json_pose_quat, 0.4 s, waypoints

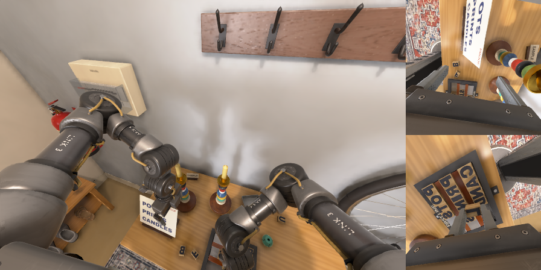R 240 -90 74, -1 0 -100, -93 37 1, 33. L 353 166 231, 0 0 -100, 97 -25 0, 110. Base. Camera 154 -15 826, 74 16 -66, 19 -98 -2
{"right": {"position": [0.240, -0.090, 0.074], "rotation": [0.002, 0.563, -0.827, -0.002], "gripper": 0.033}, "left": {"position": [0.353, 0.166, 0.231], "rotation": [0.002, 0.792, 0.611, -0.001], "gripper": 0.110}, "base": [0.000, 0.000, 0.000]}

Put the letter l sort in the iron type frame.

{"right": {"position": [0.224, -0.057, 0.054], "rotation": [0.002, 0.645, -0.765, -0.002], "gripper": 0.000}, "left": {"position": [0.353, 0.165, 0.231]}}
